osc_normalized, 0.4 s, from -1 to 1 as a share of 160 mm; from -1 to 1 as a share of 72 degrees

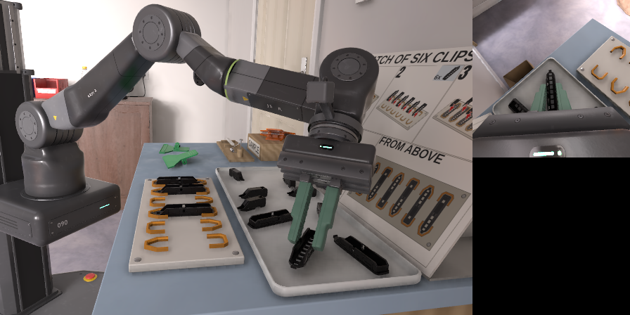R 790 -197 32, -2 -62 -78, -100 3 0, 18. Camera 867 -558 214, -42 87 -24, 89 44 4

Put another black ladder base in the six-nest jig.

[-0.148, -0.017, 0.121, 0.007, -0.004, 0.251, 1.00]
